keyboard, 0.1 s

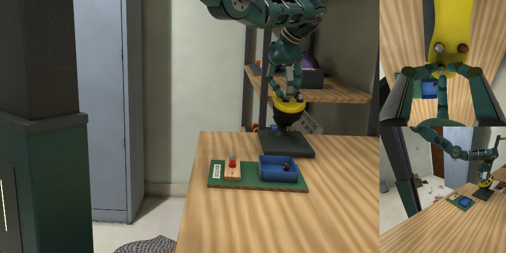R 290 198 1169, 12 99 8, 85 -6 -52, 24, tips 0 -20 153, 17 10 152, -18 10 152. Base. Camera 1207, 0 25 97, 100 -1 0

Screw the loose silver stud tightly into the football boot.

> q1
